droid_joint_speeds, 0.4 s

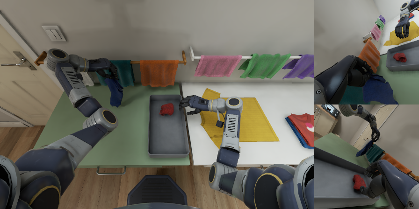R joints 22 18 -2 77 66 -91 -85, 486 -154 953, 17 44 -88, 33 82 47, 37, tips 15 21 124, 21 73 125, 4 73 125, -13 73 122, -28 76 109. L joints 1 53 39 65 26 -105 -78, 609 228 1087, 17 -27 -95, -51 80 -32, 0, tips 18 -48 121, 30 -54 125, 4 -54 125, -12 -49 122, -28 -51 109. Torso joints 709. Base. Head 0 55. Camera 106 0 1559, 57 0 -82, 0 -100 0

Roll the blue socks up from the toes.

[0.00, 0.00, 0.00, 0.00, 0.00, 0.00, 0.00, 0.61, 0.000, 0.000, 0.000, 0.000, 0.000, 0.000, 0.000, 0.000, 0.000, 0.000, 0.000, 0.000, 0.000, 0.000, 0.000, 0.00, 0.00, 0.00, 0.00, 0.00, 0.00, 0.00, 1.00, 0.000, 0.000, 0.000, 0.000, 0.000, 0.000, 0.000, 0.000, 0.000, 0.000, 0.000, 0.000, 0.000, 0.000, 0.000, 0.000, 0.000, 0.000, 0.000, 0.00, 0.00]
